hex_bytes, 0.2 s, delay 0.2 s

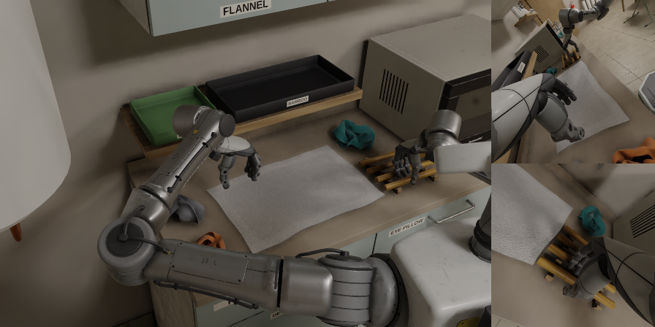R 478 956 1189, 7 99 -13, -41 15 90, 33, tips 14 23 135, 25 74 136, 6 69 134, -11 74 131. L -21 813 1001, 0 100 0, -85 0 -53, 59, tips 13 -13 134, 25 -89 135, 6 -89 135, -11 -89 131. Base. Camera 996, 0 61 80, 100 1 0

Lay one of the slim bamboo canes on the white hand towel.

800800800800800800A948008008007FF7E680080181080B8008008008008008008008008006C4800800800800800800800800800800800800800800800
